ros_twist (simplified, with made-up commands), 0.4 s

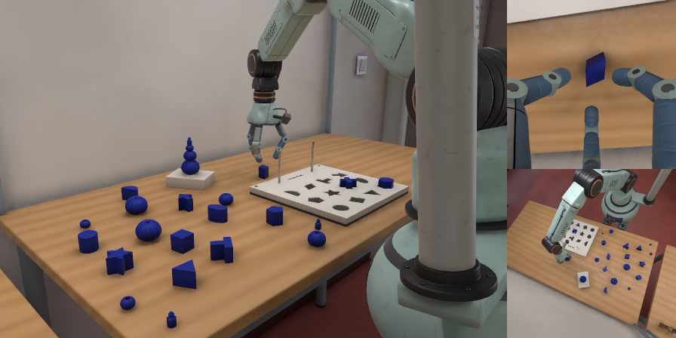R 558 -222 65, -1 0 -100, 60 80 0, 52, tips 0 -34 146, 29 17 146, -30 17 146. Base. Camera -219 616 365, 67 -69 -29, -72 -70 0

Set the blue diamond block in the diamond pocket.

twist: {linear: {x: 0.003, y: 0.002, z: -0.007}, angular: {x: 0.00, y: 0.00, z: 0.00}}
gripper: {position: 0.052}
thumb: {thumb_x: 0.000, thumb_y: 0.000, thumb_z: 0.000}
index: {index_x: 0.000, index_y: 0.000, index_z: 0.000}
middle: {middle_x: 0.000, middle_y: 0.000, middle_z: 0.000}
cmd_vel: {linear: {x: 0.000, y: 0.000}, angular: {z: 0.000}}
